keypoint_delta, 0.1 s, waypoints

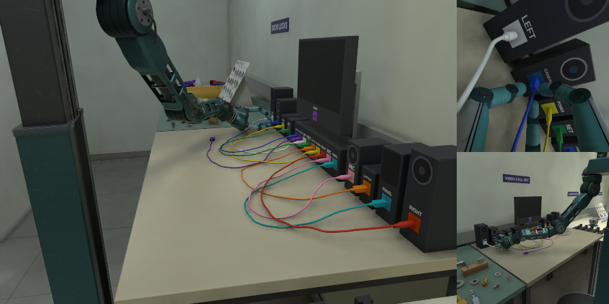R 156 316 1388, 97 19 14, 23 -58 -78, 22, tips 0 -20 152, 16 9 151, -16 9 152. Base. Camera 1210, -1 30 95, 100 3 0

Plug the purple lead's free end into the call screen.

R500500500499504505502496495t500498501i503502501m497502501 B500500500
